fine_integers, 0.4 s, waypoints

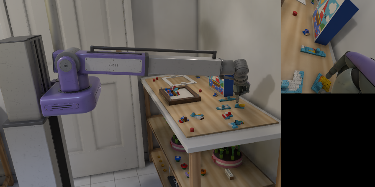R 877 85 59, -1 0 -100, 46 89 0, 11, tips 15 27 122, 15 69 122, 7 36 87, -9 31 78, -18 32 70. Base. Camera 355 -1212 582, 1 95 -33, 100 -3 -8
87734,8549,5872,-7496,-30447,-52,1074,1484,2662,12164,1499,6887,12236,670,3585,8676,-853,3134,7826,-1814,3207,7016,0,0,0

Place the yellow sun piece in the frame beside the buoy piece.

87710,8625,5487,-7530,-30480,-39,1039,1488,2802,12165,1494,6982,12235,667,3594,8693,-854,3126,7779,-1786,3287,7097,-5,-6,0
